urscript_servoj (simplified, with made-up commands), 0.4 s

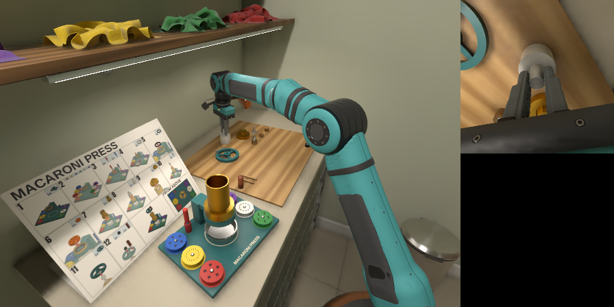R joints 31 31 64 0 85 87, 832 -463 75, 0 0 -100, 88 -47 0, 17. Camera 337 404 559, 41 -75 -52, -89 -46 -4
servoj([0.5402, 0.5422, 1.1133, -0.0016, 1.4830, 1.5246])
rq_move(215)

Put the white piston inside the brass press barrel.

servoj([0.5402, 0.5427, 1.0899, -0.0014, 1.5061, 1.5244])
rq_move(255)
